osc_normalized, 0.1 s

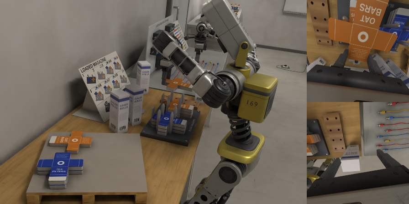R 410 -429 243, 0 0 -100, 40 -92 0, 110. L 423 -72 209, 1 1 -100, -15 99 0, 56. Base. Camera -298 1323 771, 45 -80 -40, -85 -52 9

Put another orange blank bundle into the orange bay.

[0.000, 0.000, 0.000, 0.000, 0.000, 0.000, -0.99, -0.007, -0.035, -0.060, -0.002, 0.000, 0.056, 0.24, 0.000, 0.000, 0.000]
